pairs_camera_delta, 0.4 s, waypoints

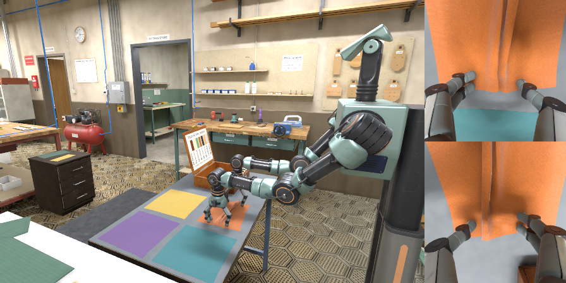R 126 338 1302, -4 98 19, -90 -12 41, 70, tips 0 -42 145, 12 45 147, -12 45 146. L 27 382 1125, 2 95 31, 90 12 -41, 71, tips 0 46 145, 12 -41 146, -12 -43 146. Base. Camera 1458, 0 -97 -24

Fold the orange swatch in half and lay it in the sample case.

R: position x=+4 y=+6 z=+0 rotation rx=-0.2 ry=+0.1 rz=-0.3 grip=+22 thumb thumb_x=+0 thumb_y=-18 thumb_z=-1 index index_x=+0 index_y=+2 index_z=+0 middle middle_x=+0 middle_y=+8 middle_z=+0 | L: position x=+3 y=+6 z=-1 rotation rx=+0.0 ry=+0.0 rz=+0.1 grip=-23 thumb thumb_x=+0 thumb_y=-13 thumb_z=-1 index index_x=+0 index_y=+9 index_z=+0 middle middle_x=+0 middle_y=+12 middle_z=-1 | base forward=+0 left=+0 turn_left=+0.0
